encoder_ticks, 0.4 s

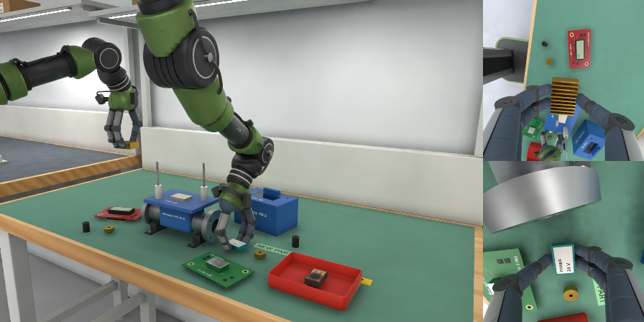R joints 4 22 38 9 -99 12, 468 -233 20, 0 0 -100, 95 -31 0, 34, tips 0 -26 145, 12 25 146, -12 25 146. L joints -21 -5 113 -16 -71 -156, 474 103 247, 0 0 -100, 100 5 0, 33, tips 0 26 145, 12 -24 146, -12 -24 146. Torso joints 837. Base. Camera -292 -606 404, 89 42 -21, 42 -91 0
2096,2298,2485,2147,916,2185,34,0,-26,145,12,25,146,-12,25,146,1813,1992,3332,1868,1242,270,33,0,26,145,12,-24,146,-12,-24,146,837,0,0,2048

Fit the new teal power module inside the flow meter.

2097,2299,2482,2147,919,2184,13,0,-15,143,12,17,145,-12,16,145,1813,1992,3332,1868,1242,270,18,0,12,141,12,-13,143,-12,-13,143,837,0,0,2048
